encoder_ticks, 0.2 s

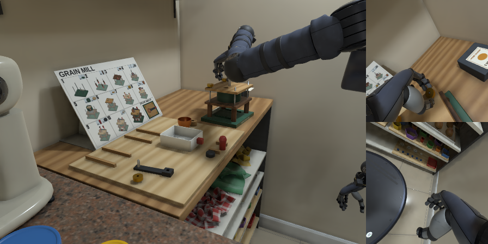R joints -24 11 -6 50 27 -11 -14, 96 -290 488, -37 0 -93, 93 0 -37, 60, tips 15 9 125, 21 84 126, 4 85 125, -12 85 122, -28 87 109. L joints 66 10 -60 81 28 -92 61, 643 18 1068, -1 -1 -100, -99 -13 1, 25, tips 14 -26 124, 24 -66 125, 6 -66 125, -10 -40 63, -21 -39 56. Torso joints 799. Camera -155 956 1308, 71 -61 -35, -65 -76 -1
1773,2176,1979,2618,2352,1926,1885,60,15,9,125,21,84,126,4,85,125,-12,85,122,-28,87,109,2797,2166,1362,2970,2366,1004,2742,25,14,-26,124,24,-66,125,6,-66,125,-10,-40,63,-21,-39,56,799

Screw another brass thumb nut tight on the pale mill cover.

1770,2171,1987,2622,2343,1923,1885,60,15,9,125,21,84,126,4,84,125,-12,85,122,-27,87,109,2796,2165,1363,2970,2360,1000,2741,5,17,-48,118,22,-55,122,6,-57,122,-10,-41,61,-21,-40,55,799
